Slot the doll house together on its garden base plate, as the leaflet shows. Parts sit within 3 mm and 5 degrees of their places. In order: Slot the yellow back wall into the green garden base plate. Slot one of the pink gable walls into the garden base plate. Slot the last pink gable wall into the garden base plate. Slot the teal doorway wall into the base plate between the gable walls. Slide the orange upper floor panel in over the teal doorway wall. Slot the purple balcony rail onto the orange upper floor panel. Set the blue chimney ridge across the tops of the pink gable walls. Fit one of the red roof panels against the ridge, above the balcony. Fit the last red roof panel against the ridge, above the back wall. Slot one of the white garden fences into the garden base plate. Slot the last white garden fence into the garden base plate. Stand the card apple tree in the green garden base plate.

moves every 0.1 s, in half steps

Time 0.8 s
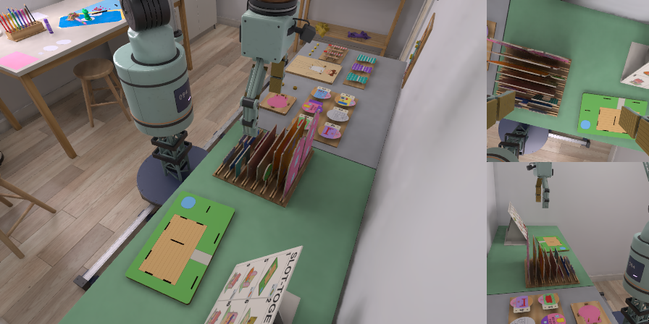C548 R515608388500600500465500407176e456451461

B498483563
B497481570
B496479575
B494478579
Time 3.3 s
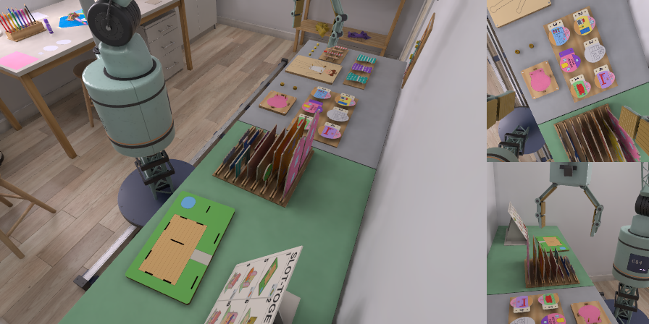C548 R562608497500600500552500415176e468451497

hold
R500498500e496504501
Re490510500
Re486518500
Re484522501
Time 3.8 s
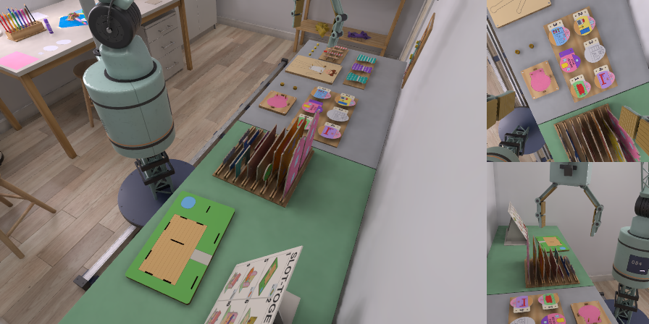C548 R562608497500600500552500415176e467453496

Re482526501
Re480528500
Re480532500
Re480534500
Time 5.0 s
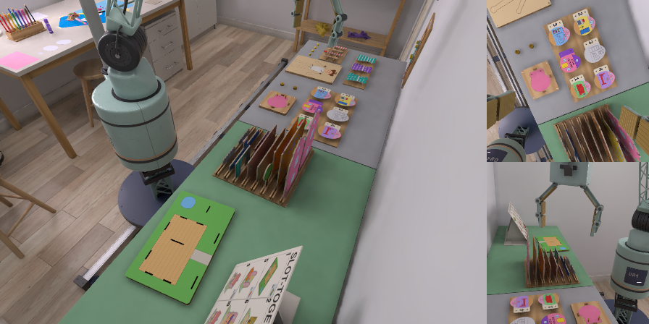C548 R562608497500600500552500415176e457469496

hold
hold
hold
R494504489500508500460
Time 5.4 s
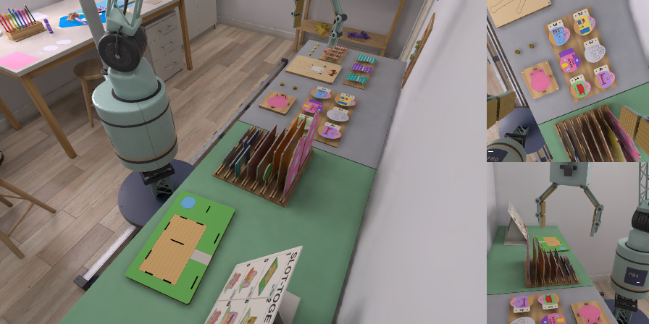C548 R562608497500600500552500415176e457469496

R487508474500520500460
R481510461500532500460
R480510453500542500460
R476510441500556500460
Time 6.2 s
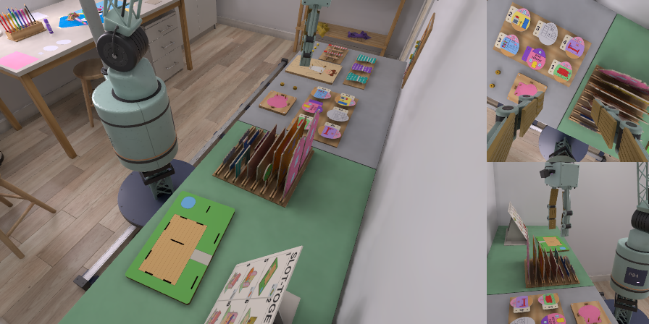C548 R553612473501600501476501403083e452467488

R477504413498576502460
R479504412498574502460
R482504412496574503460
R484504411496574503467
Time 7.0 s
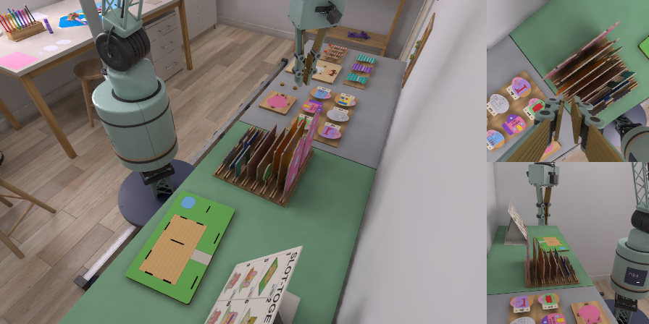C548 R546615437500600501403501477014e451469473

R490524421498576502500
R491528426496574501500
R491530435496568501500
R493532446496556501500
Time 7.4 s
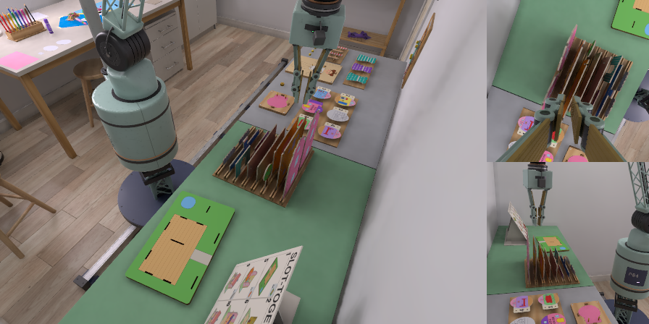C548 R544620422500600502404499528014e455472466

R492536453496544501500
R493536469496528499500
R497536480498516498500
R498524490498508500500
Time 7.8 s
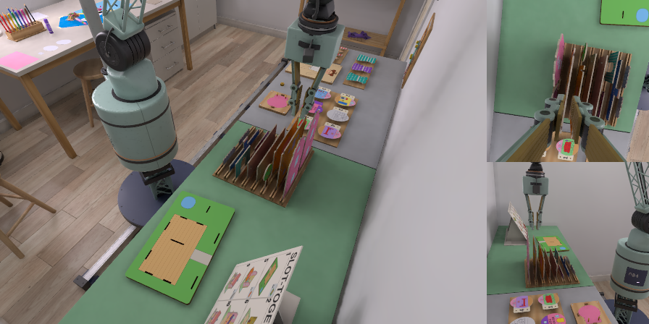C548 R543628416500600501411500546014e458474461

R499514494498504500500
R500506498
hold
hold
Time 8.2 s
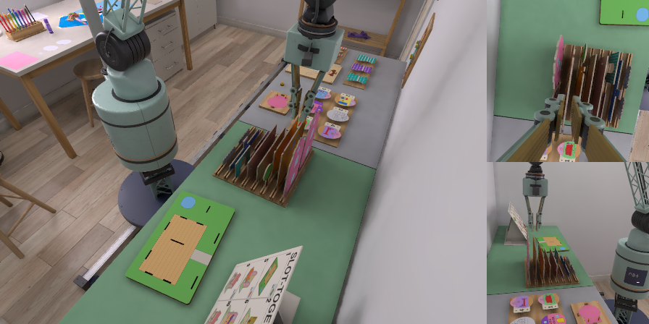C548 R543629415500600500412500547014e459475460

hold
hold
R500520502500502500500
R500540502
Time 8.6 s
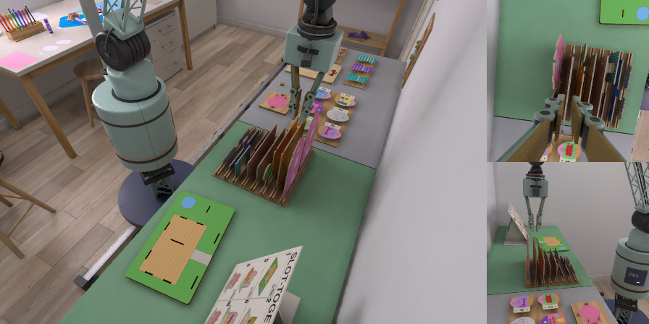C548 R543631415500600500412500548014e459475460

R502560500
R500568500
R500572500
R500570502
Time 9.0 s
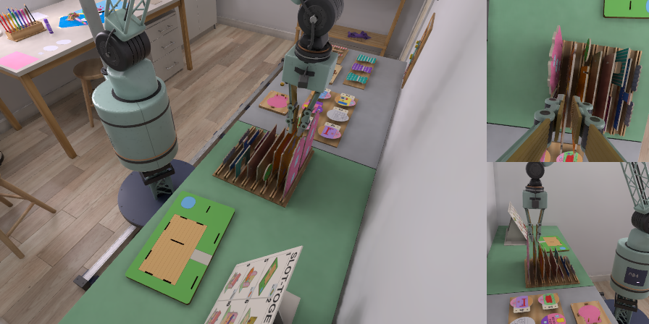C548 R543645415499600501412499548014e466479456

R500558500
R500546500
R500526500
hold
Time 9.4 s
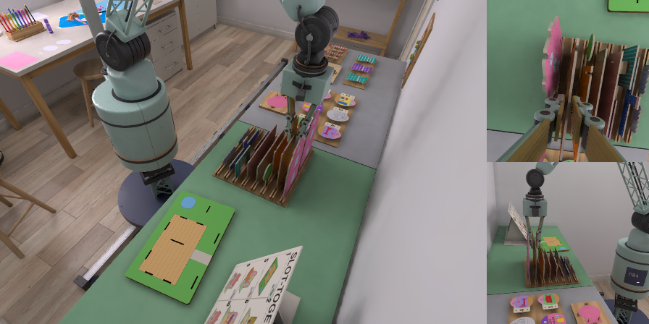C548 R543654415500600500412500548014e471483453

hold
hold
R500500500500500500486
hold
hold
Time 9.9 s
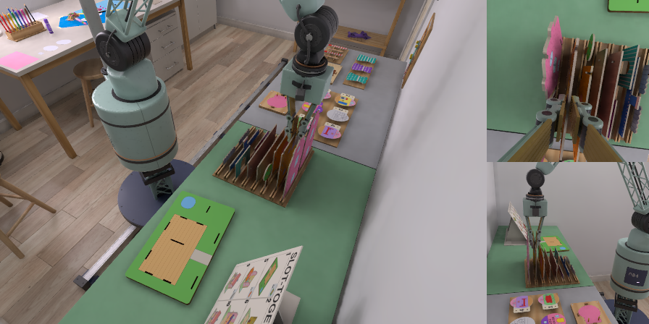C548 R543653416500600500412500548004e471483454

hold
hold
hold
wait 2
R500478500
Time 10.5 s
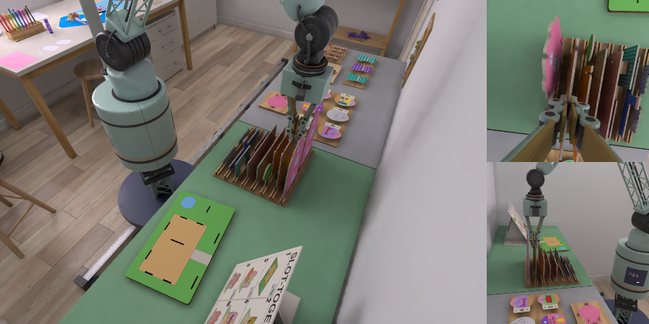C548 R543653416500600500412500548003e471483454

R500456500
R500432500
R499422496
R494402487
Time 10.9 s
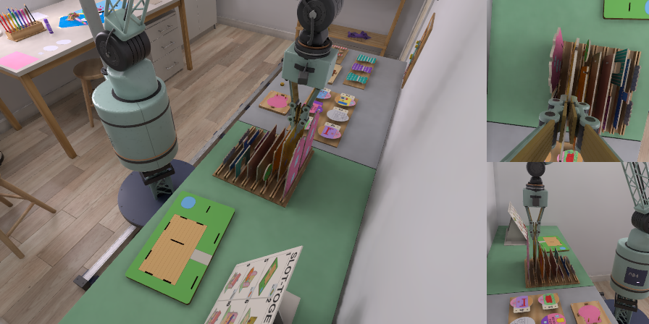C548 R543639415500600500412500548003e465478457

R487388474500496500500
R472386456500488502500
R461396438500476502500
R448416426503460504500
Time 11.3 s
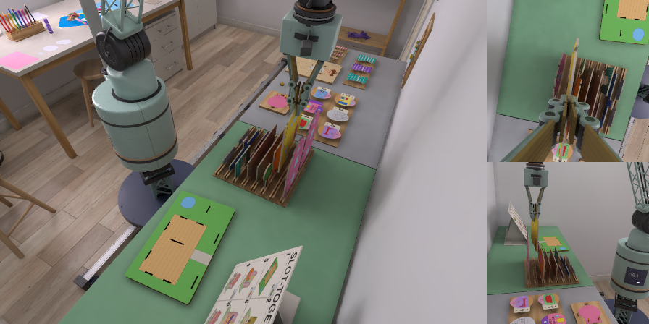C548 R537616405501600500407501536003e452472459

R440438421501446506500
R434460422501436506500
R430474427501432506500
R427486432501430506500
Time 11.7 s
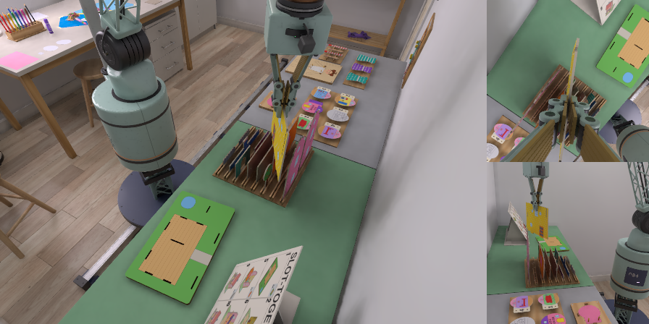C548 R523608390498600503400499492003e444470455

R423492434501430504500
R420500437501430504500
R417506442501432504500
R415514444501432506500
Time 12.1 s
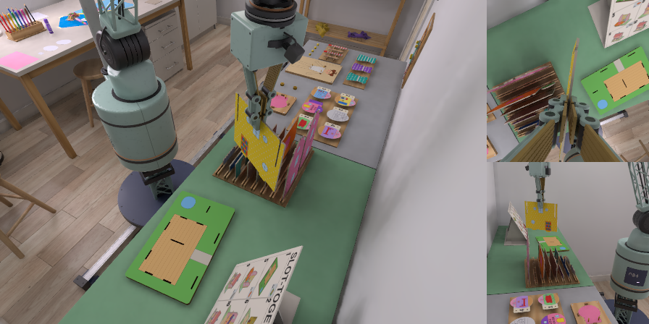C548 R507608378496600503417499445003e437469451

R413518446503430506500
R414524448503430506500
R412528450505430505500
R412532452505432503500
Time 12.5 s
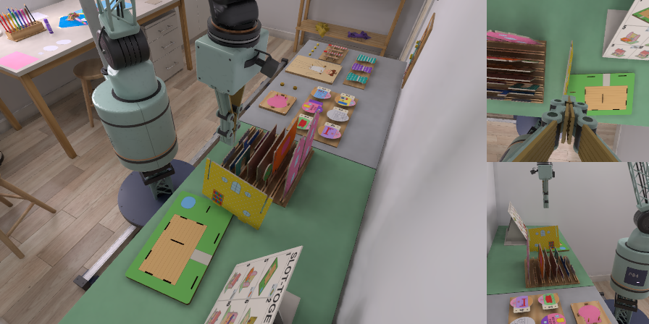C548 R489613367493600504454501411000e432469445

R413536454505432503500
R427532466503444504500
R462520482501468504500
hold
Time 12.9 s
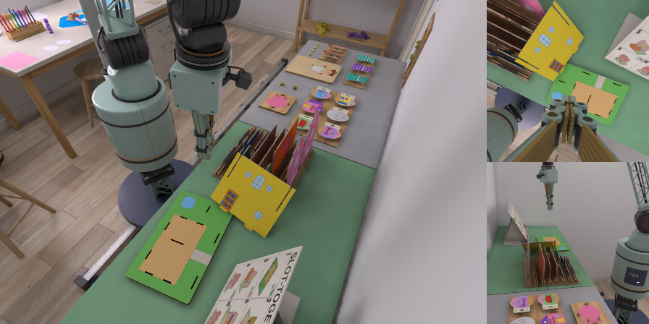C548 R478618361492600505484504401000e429470440

hold
hold
R506506509498502502512
R514512522495506505500
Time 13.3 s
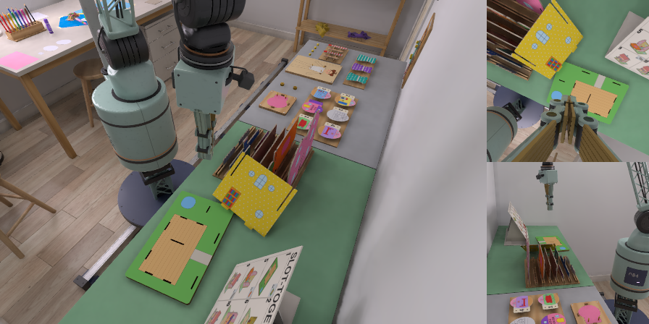C548 R478618363490599504483502402005e430470441

R525522540487510508500
R534530555480514514500
R542534566476516516500
R549536569474516517500
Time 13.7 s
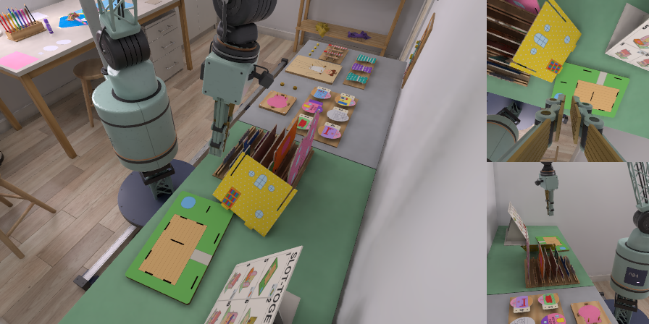C548 R486625374480598491473486405012e436470448

R549540569474516517500
R551542568474516515500
R552544564474514515500
R550546564472512515500
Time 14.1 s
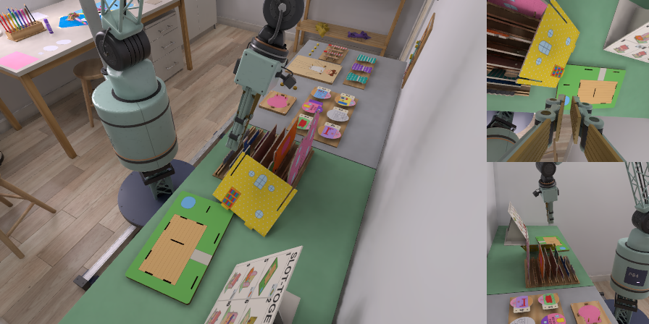C548 R496633388467591475467464413012e451473455

R551550560472510513500
R551554560470510511500
R551554558466508512500
R553558558462506513500
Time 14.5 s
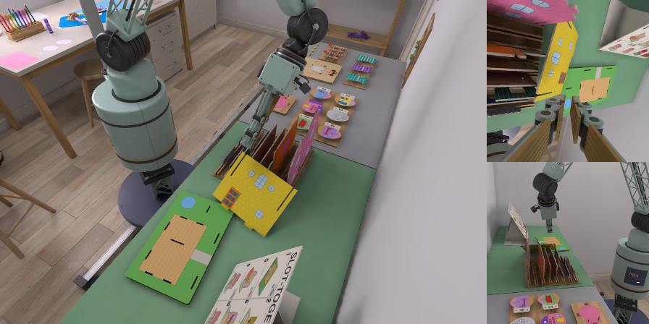C548 R507644400457579456467441427012e473482462

R552560556457504510500
R547558549459502507500
R537550540466500504500
R525538526478498502500
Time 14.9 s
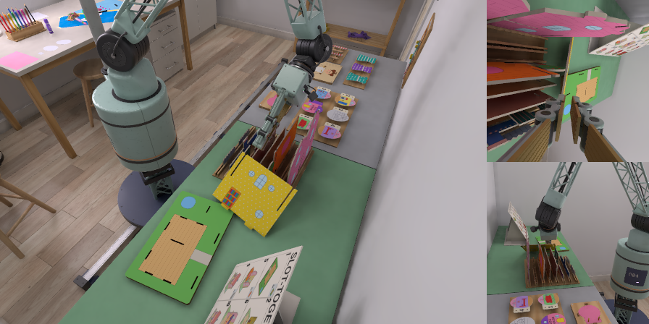C548 R516656410452561437469421446012e499498473

R510524510490498500500
R500512500498500498500
R497506496
R500504500
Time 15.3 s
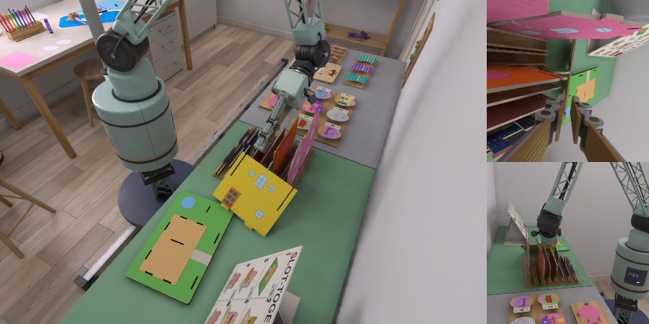C548 R516658410452559435469420449012e504503475

R500502500
hold
hold
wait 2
R492510487
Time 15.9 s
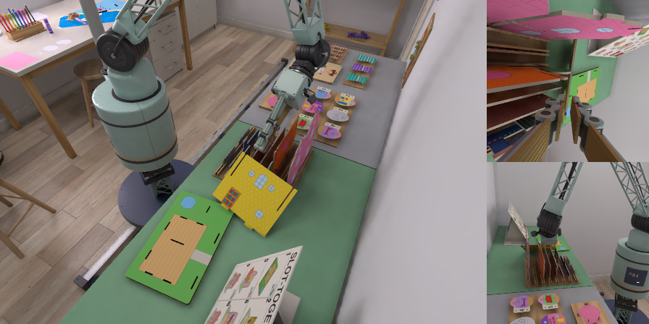C548 R516658410452560436469420448012e504502475

R483520474502500498500
R476528466
R474528468
R479528471
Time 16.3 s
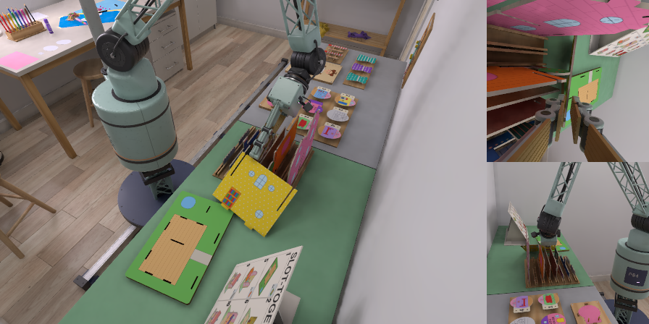C548 R512663404453561436468421448012e504504470

R481524475
hold
R497504496
hold
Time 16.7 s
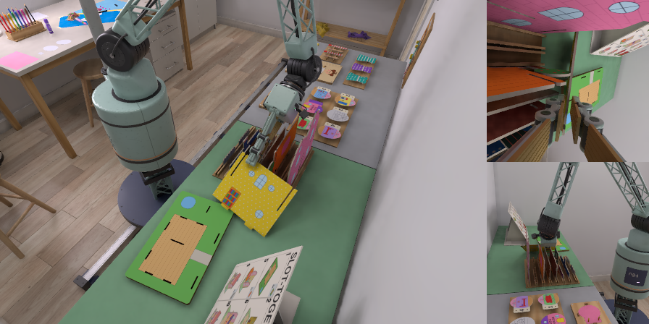C548 R510666401453561436468421448012e505506467

R500500500500500500488
hold
hold
hold
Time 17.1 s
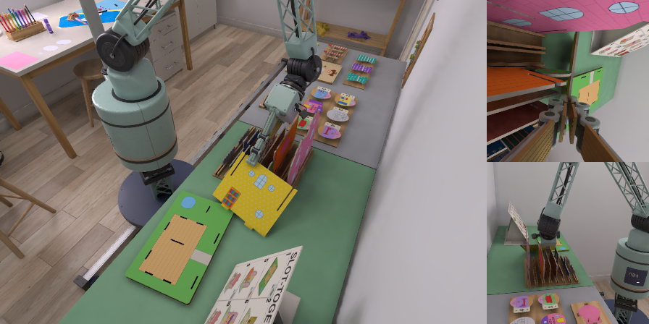C548 R510666401453561436468421448003e505506467

hold
hold
hold
hold
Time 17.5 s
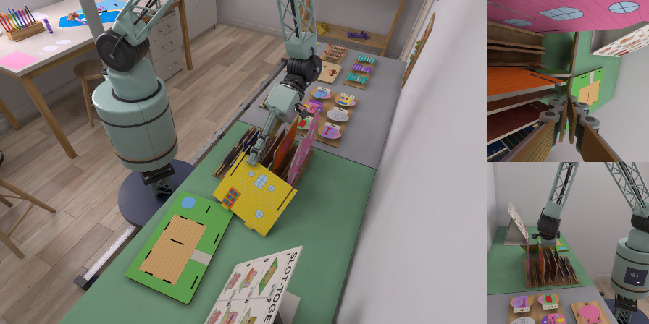C548 R510666401453561436468421448003e505506467

hold
R495484493
R490466488
R485450482502500500500
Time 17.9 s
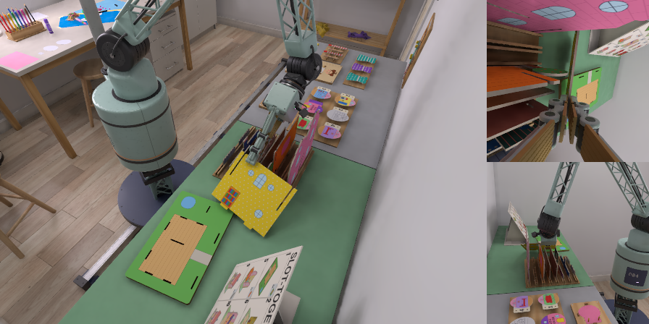C548 R509663400453561436469421448003e503504466

R484444476504498499500
R475442464513496502500
R465442451521494504500
R457448442533488504500
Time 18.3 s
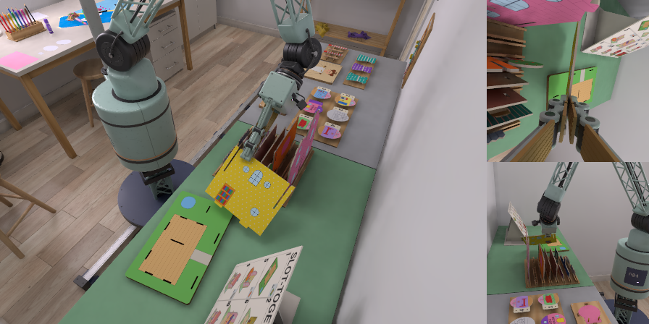C548 R504652393454567441471426439003e488492462

R453452441539484503500
R451458442539478501500
R452464444536476500500
R452468445533474500500
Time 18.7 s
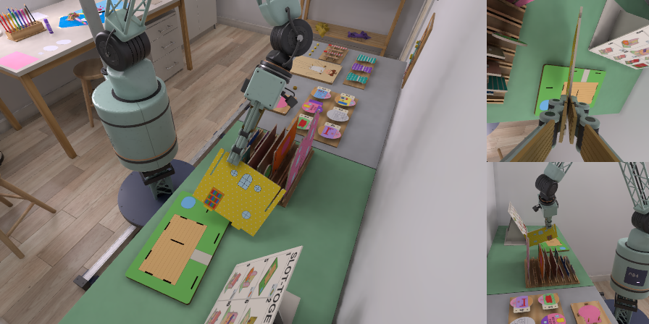C548 R494643381461581457482447417003e465480453

R450470446530472499500
R448472446526470499500
R444472445524468498500
R442474445522466498500
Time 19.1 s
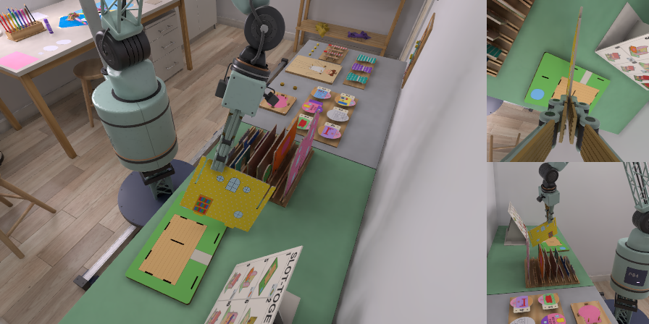C548 R483637369470590469500467406003e448474448

R437474444520464499500
R437478444518462499500
R435480442516462501500
R431486443517460503500
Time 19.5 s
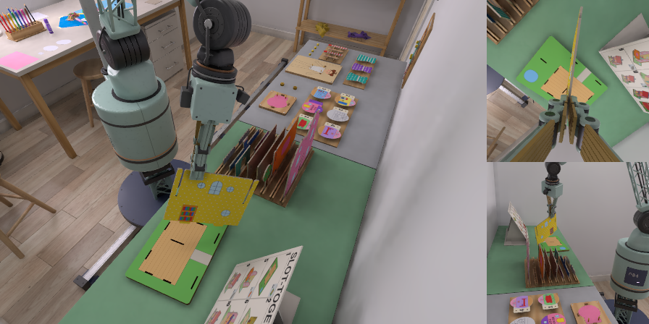C548 R470632358480595476525482405003e434470444

R429490443517458505500
R431494443517456507500
R435500444519456507500
R438508448521456506500
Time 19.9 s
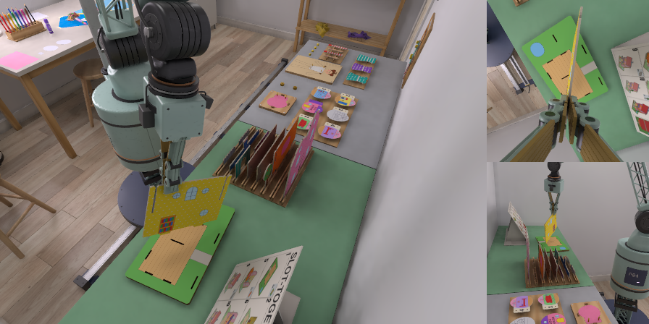C548 R456631346483597485554496416003e426471436

R445512451523456506500
R449514452525456504500
R455522453529456501500
R458528455532456496500
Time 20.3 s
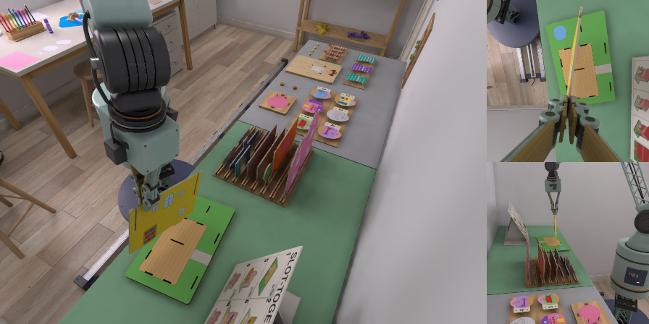C548 R445634336484599500578512438003e423477421

R466532457529462493500
R473536464523468492500
R483536474515480493500
R491538485508488497500
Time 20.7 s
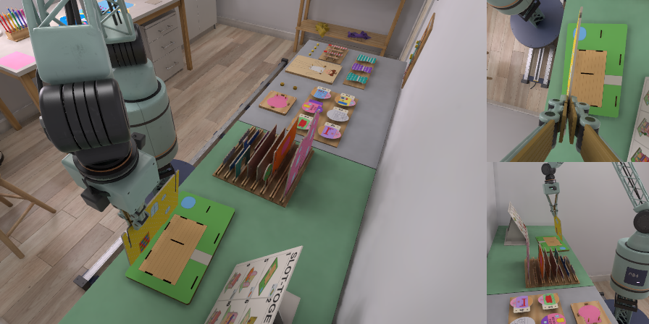C548 R439642328488598515590517460003e421487405

R495528495
R497518496500496498500
R500508500
hold
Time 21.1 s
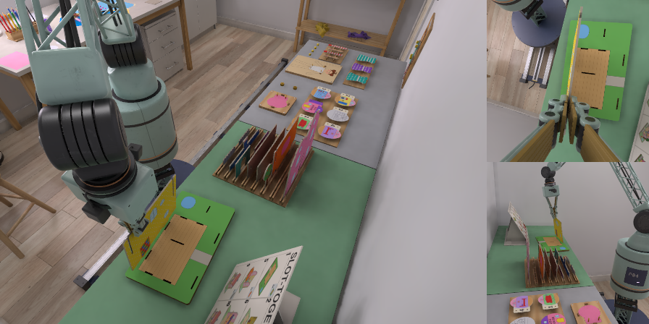C548 R439646327489598516592516463003e421489402

R500500500502500500500
hold
hold
R500500500502500500500
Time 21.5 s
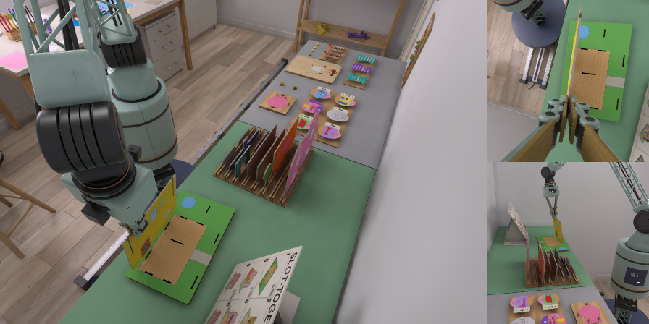C548 R439646327489598517592517463003e421489401

hold
hold
R502508500
R502518500
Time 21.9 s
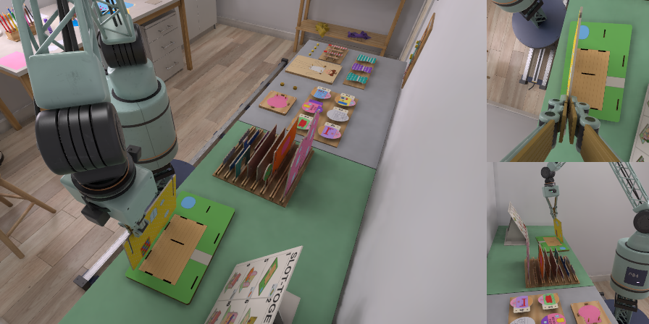C548 R439647327489598517592517464003e421490401

R500520500
R500512500
R500506500
R502504500
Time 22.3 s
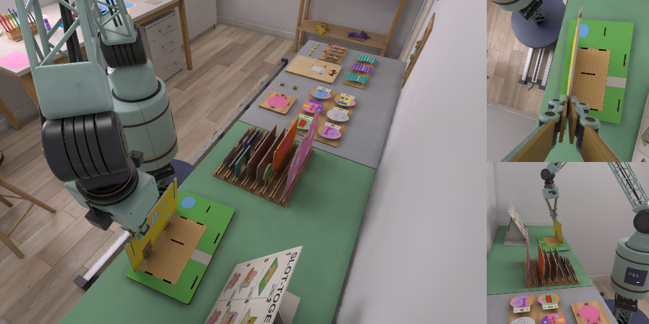C548 R439650327489598517592517464003e421491399

R504504497
R508504497
R510504496
R510504496
